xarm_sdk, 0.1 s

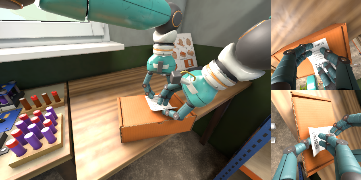R 450 -94 94, 36 46 -81, 90 4 42, 14, tips 0 -16 145, 12 15 146, -12 15 146. L 523 -81 90, -3 2 -100, -28 -96 -1, 19, tips 0 20 145, 12 -15 146, -12 -17 147. Base. Head 0 31. Camera 196 0 306, 86 0 -51, 0 -100 0
right.set_servo_cartesian([449.6, -93.8, 93.6, 152.4, -23.7, 104.1])
right.set_gripper_position(93)
right.move_thumb(0.0, -16.1, 145.4)
right.move_index(11.5, 14.6, 146.1)
right.move_middle(-11.5, 15.1, 146.2)
left.set_servo_cartesian([523.3, -81.3, 90.2, -179.4, 1.8, -16.2])
left.set_gripper_position(126)
left.move_thumb(0.0, 19.6, 145.3)
left.move_index(11.5, -15.3, 146.0)
left.move_middle(-11.5, -17.3, 146.5)
base.move(0.0, 0.0, 0.0)
head.move(-0.1, 31.0)

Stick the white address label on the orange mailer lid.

right.set_servo_cartesian([446.5, -94.6, 93.3, 152.6, -24.0, 104.0])
right.set_gripper_position(115)
right.move_thumb(0.0, -19.0, 146.1)
right.move_index(11.5, 14.8, 146.0)
right.move_middle(-11.5, 15.3, 146.2)
left.set_servo_cartesian([523.9, -80.2, 84.1, -179.6, 2.1, -16.2])
left.set_gripper_position(146)
left.move_thumb(0.0, 20.4, 145.7)
left.move_index(11.5, -19.5, 148.1)
left.move_middle(-11.5, -17.7, 146.8)
base.move(-0.1, 0.0, 0.0)
head.move(-0.2, 31.0)
